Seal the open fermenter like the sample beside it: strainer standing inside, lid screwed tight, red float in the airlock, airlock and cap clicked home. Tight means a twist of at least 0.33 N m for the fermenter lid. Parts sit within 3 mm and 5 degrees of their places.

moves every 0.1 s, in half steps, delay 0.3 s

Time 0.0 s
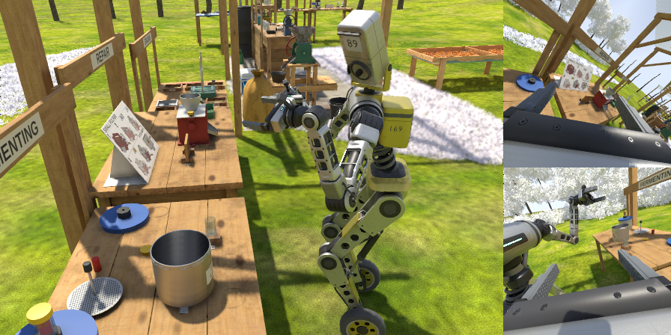C526 R545630663493507400400503507110e602675719 L504594549420507559551458575110e572658517

hold
R500494500 L500494500
R500482500e500482500 L500480500e500482500
R500464500e500464500 L500464500e500464500
R500452500e499454502 L500452500e500452497
R500450500e496454502 L500452500e498452496
R500456500e497458500 L500456500e498456499
R500460500e500460500 L500460500e500460500
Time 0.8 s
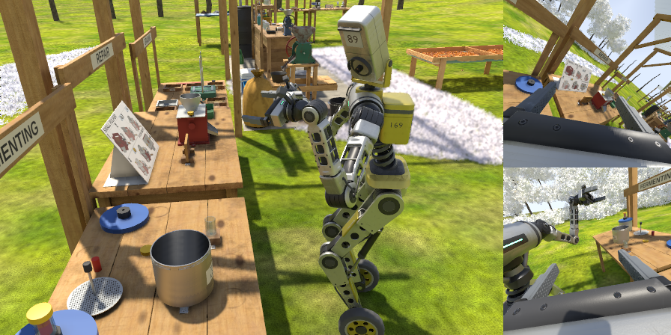C526 R545622663493507400400503507110e602669719 L504586549419507559551458575110e572651516

R500470500e507464497 L500468500e502468504
R500484500e508476496 L500484500e504484508
hold
hold
hold
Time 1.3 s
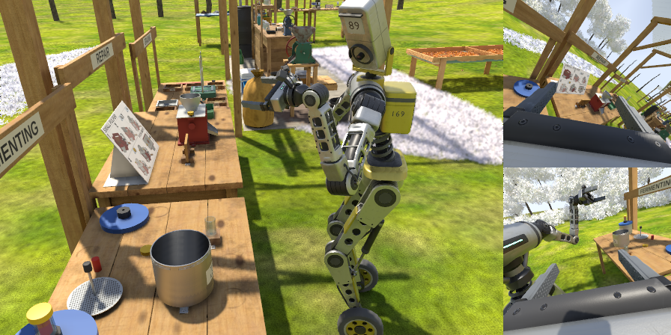C526 R545614663493507400400503507110e602659719 L504578549419507559551458575110e572642517

hold
hold
B500500503
B500500510
B500500518
B500500525
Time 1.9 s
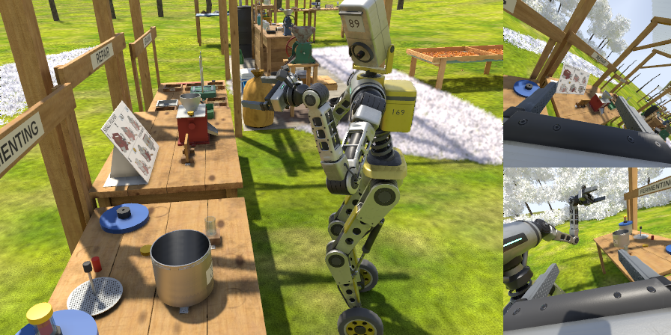C526 R545614663494507400400503507110e602659718 L504578549419507559551458575110e573642516

L501500498 B500500532
B500500539
L501500498 B500500546
R500500497 B500500553
L501500498 B500500559
